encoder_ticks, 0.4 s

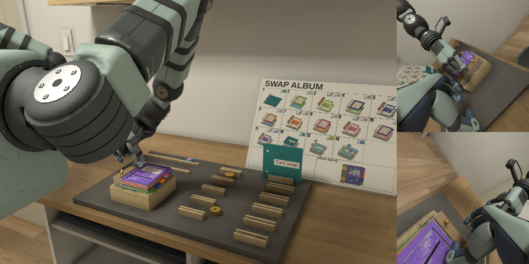R joints 125 5 27 112 -13 -4 -78, 420 28 99, 8 4 -100, 3 100 5, 24, tips 13 14 90, 13 64 92, 5 37 62, -8 34 55. L joints 124 39 35 106 14 -32 -105, 458 140 126, 0 -1 -100, 1 100 -1, 24, tips 13 -14 91, 14 -64 91, 5 -36 62, -8 -34 55. Torso joints 711. Base. Camera -209 -526 470, 83 45 -33, 47 -88 -3
3471,2109,2355,3319,1898,2001,1159,24,13,14,90,13,64,92,5,37,62,-8,34,55,3459,2489,2442,3249,2213,1689,858,24,13,-14,91,14,-64,91,5,-36,62,-8,-34,55,711,0,0,2048

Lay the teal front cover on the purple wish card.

3467,2253,2310,3303,1877,1935,1192,24,13,14,91,13,64,92,5,37,62,-8,34,55,3458,2488,2442,3248,2212,1689,858,24,13,-14,91,14,-64,91,5,-37,62,-8,-33,55,711,0,0,2048
